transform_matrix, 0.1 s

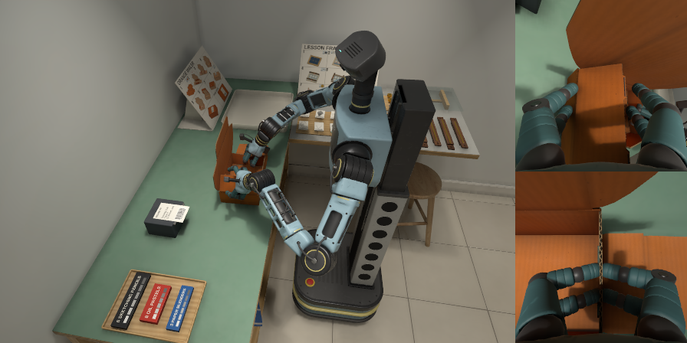R 473 -118 23, 50 2 -87, 3 -100 0, 0, tips 19 -6 107, 19 6 106, -19 6 106, -19 -7 107. L 480 100 102, 60 -50 -62, 2 -77 64, 73, tips 19 50 132, 19 -39 131, -19 -51 132, -19 46 132. Base. Camera 212 992 1027, 14 -72 -68, -99 -16 -3
right matrix: 0.866 0.027 0.499 0.473 0.022 -1.000 0.015 -0.118 0.499 -0.002 -0.867 0.023; gripper: 0.000; thumb: 0.019 -0.006 0.107; index: 0.019 0.006 0.106; middle: -0.019 0.006 0.106; ring: -0.019 -0.007 0.107
left matrix: 0.800 0.017 0.599 0.480 0.392 -0.772 -0.501 0.100 0.454 0.636 -0.624 0.102; gripper: 0.073; thumb: 0.019 0.050 0.132; index: 0.019 -0.039 0.131; middle: -0.019 -0.051 0.132; ring: -0.019 0.046 0.132
base: 0.000 0.000 0.000

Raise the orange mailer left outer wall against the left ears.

right matrix: 0.868 0.027 0.496 0.473 0.023 -1.000 0.013 -0.118 0.496 0.000 -0.868 0.018; thumb: 0.019 0.005 0.098; index: 0.019 -0.010 0.092; middle: -0.019 -0.008 0.093; ring: -0.019 0.008 0.094
left matrix: 0.810 0.008 0.587 0.480 0.467 -0.615 -0.635 0.110 0.356 0.788 -0.502 0.106; gripper: 0.079; thumb: 0.019 0.048 0.131; index: 0.019 -0.047 0.131; middle: -0.019 -0.049 0.134; ring: -0.019 0.048 0.131
